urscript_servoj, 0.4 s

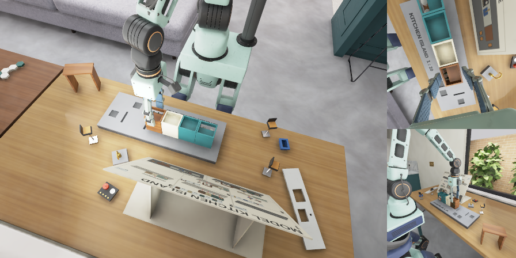R joints -7 12 -23 125 7 44 -110, 393 -92 114, 0 0 -100, 100 -1 0, 64. Torso joints 340. Base. Camera 760 115 679, -52 -10 -85, -29 96 6
servoj([-0.1244, 0.2125, -0.4071, 2.1741, 0.1168, 0.7693, -1.9223])
rq_move(137)
set_torso([0.340])
set_base([0.000, 0.000, 0.0000])

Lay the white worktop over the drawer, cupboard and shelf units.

servoj([-0.2109, 0.1573, -0.3744, 2.1402, 0.0715, 0.8483, -1.7451])
rq_move(129)
set_base([0.000, 0.000, 0.0001])
